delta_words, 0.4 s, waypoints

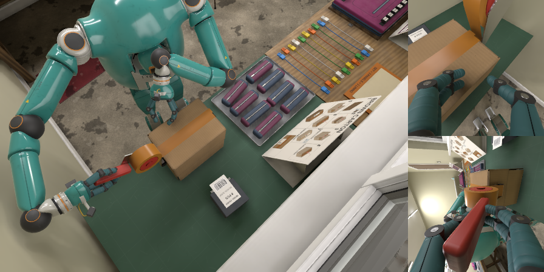R -314 784 194, 69 35 63, -27 94 -22, 19, tips 0 -13 143, 12 23 147, -12 22 148. L -184 880 431, -6 76 -65, -99 3 13, 40, tips 0 29 145, 12 -28 146, -12 -29 146. Base. Camera 1096, -2 93 38, 100 2 0

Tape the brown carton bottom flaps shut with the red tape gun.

R right 24 up 18 away 19 tipnear 4 tipleft 5 close 15t500521489i500468487m500470488 L right 2 down 12 tipaway 1 tipleft 1 open 3t500500500i500500500m500495504 B500500500
